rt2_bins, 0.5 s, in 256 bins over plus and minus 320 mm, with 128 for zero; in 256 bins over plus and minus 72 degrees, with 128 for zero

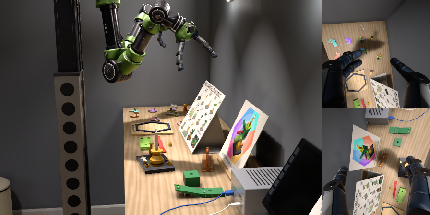R 428 -455 446, 33 -24 -91, -93 -26 -26, 126, tips 0 -75 146, 12 74 147, -12 74 147. L 425 464 442, 33 23 -92, 93 -26 27, 63, tips 0 41 145, 12 -40 146, -12 -40 146. Base. Camera 146 -2110 650, 8 97 -23, 100 -9 -1

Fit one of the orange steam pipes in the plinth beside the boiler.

0 127 126 128 128 128 128 0 128 128 128 128 128 128 128 128 128 127 126 129 128 128 128 125 128 128 128 128 128 128 128 128 128 132 134 128
